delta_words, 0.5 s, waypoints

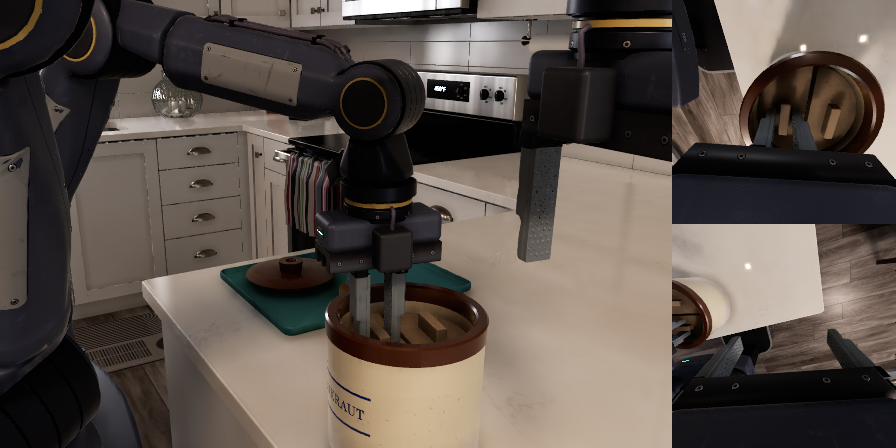R 153 125 332, -1 100 0, 37 0 -93, 110. L 40 271 557, 1 100 0, 95 -1 31, 21. Base. Camera 400, 0 28 96, 100 0 0

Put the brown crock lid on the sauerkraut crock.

R right 0 L left 8 up 50 away 34 cw 5 open 40 B500500500
